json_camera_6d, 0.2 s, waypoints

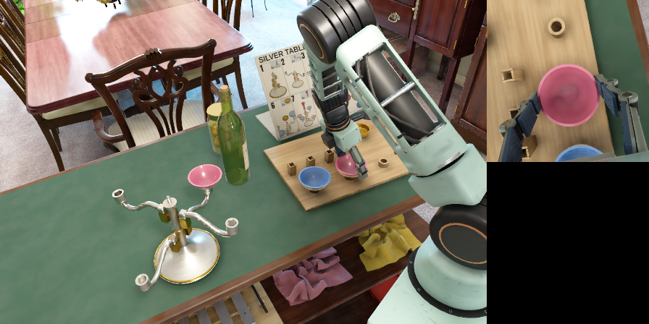R 315 7 1114, 39 60 70, 41 56 -72, 87. Base. Camera 819, -10 -76 -65
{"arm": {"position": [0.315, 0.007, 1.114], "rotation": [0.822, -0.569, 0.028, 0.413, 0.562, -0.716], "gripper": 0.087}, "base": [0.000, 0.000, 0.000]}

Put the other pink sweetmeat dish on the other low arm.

{"arm": {"position": [0.315, 0.005, 1.112], "rotation": [0.823, -0.568, 0.028, 0.413, 0.563, -0.715], "gripper": 0.083}, "base": [0.000, 0.000, 0.000]}
